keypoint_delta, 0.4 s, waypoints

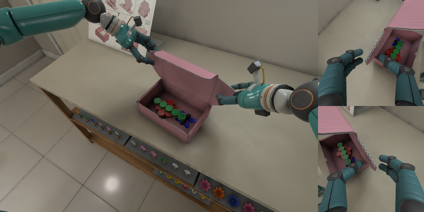R 194 394 321, -25 70 67, 93 -2 37, 37, tips 0 -28 146, 12 26 146, -12 26 147. L -43 391 508, 71 70 -9, -14 3 -99, 37, tips 0 28 146, 12 -26 147, -12 -27 147. Base. Camera 1320, -4 81 58, 100 4 0

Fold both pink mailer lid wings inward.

R500500500516500506485500494t500510500i500492500m500492500 L500500500502499518497500483t500490500i500508500m500510500 B500500500
